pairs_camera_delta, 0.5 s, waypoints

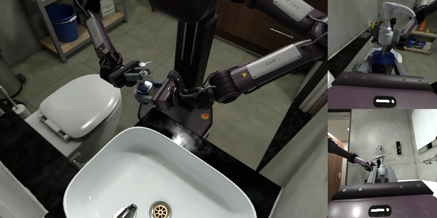R -67 -110 719, 65 12 -75, -66 58 -48, 25. L -67 -64 778, -84 -15 52, 46 -71 53, 60. Camera 729, 2 -59 -81

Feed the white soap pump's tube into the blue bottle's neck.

R: position x=+0 y=+0 z=+0 rotation rx=+0.1 ry=+0.0 rz=+0.0 grip=+23 | L: position x=+0 y=-1 z=-2 rotation rx=+0.1 ry=+0.0 rz=+0.0 grip=-10
